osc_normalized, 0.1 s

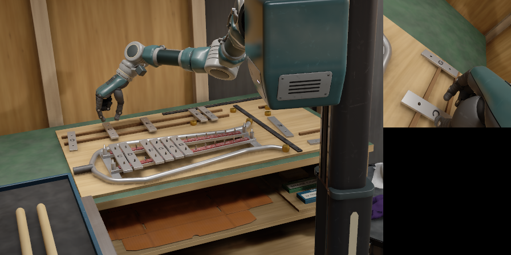R 459 -618 69, 6 2 -100, 97 24 6, 16, tips 15 26 125, 15 68 125, 7 44 74, -10 40 66, -21 39 60. Base. Camera 330 1115 692, -7 -93 -37, -99 10 -5

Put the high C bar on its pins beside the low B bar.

[0.007, -0.004, -0.043, -0.002, 0.005, -0.003, 0.68, 0.000, 0.000, 0.000, 0.000, 0.000, 0.000, 0.000, 0.000, 0.000, 0.000, 0.000, 0.000, 0.000, 0.000, 0.000, 0.000, 0.000, 0.000]
